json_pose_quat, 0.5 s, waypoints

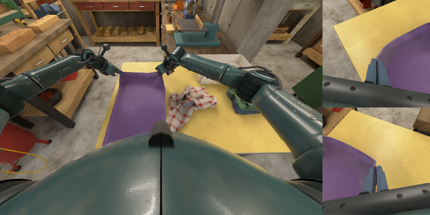R 666 5 910, 55 36 -76, 64 -77 10, 6. L 663 246 909, 53 -38 -76, -66 -74 -10, 4. Base. Head 0 54. Camera 102 0 1323, 58 0 -81, 0 -100 0
{"right": {"position": [0.666, 0.005, 0.910], "rotation": [0.075, -0.876, -0.333, -0.340], "gripper": 0.006}, "left": {"position": [0.663, 0.246, 0.909], "rotation": [0.080, 0.870, -0.351, 0.337], "gripper": 0.004}, "base": [0.000, 0.000, 0.000], "head": [-0.001, 0.948]}

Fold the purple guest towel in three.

{"right": {"position": [0.605, 0.006, 0.943], "rotation": [0.033, -0.814, -0.460, -0.353], "gripper": 0.007}, "left": {"position": [0.601, 0.242, 0.943], "rotation": [0.035, 0.809, -0.471, 0.350], "gripper": 0.006}, "head": [-0.001, 0.947]}
